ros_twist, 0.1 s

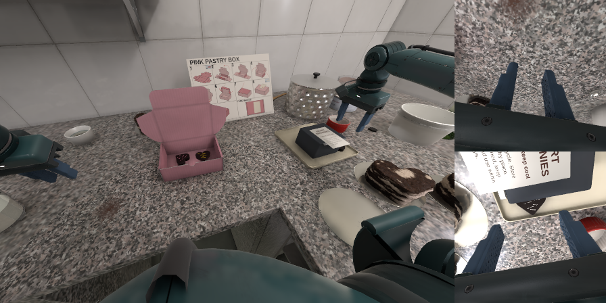R 454 -571 124, 1 -14 -99, 99 11 -1, 68. L 424 290 139, 34 0 -94, 0 100 0, 31. Base. Head -15 42. Camera 110 -22 413, 72 -19 -67, -26 -97 0

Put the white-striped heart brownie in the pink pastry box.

right_twist: {linear: {x: -0.009, y: -0.102, z: -0.167}, angular: {x: 0.00, y: 0.00, z: 0.00}}
right_gripper: {position: 0.068}
left_twist: {linear: {x: 0.000, y: 0.000, z: 0.000}, angular: {x: 0.00, y: 0.00, z: 0.00}}
left_gripper: {position: 0.031}
cmd_vel: {linear: {x: 0.000, y: 0.000}, angular: {z: 0.00}}
head: {pan: 0.00, tilt: 0.00}
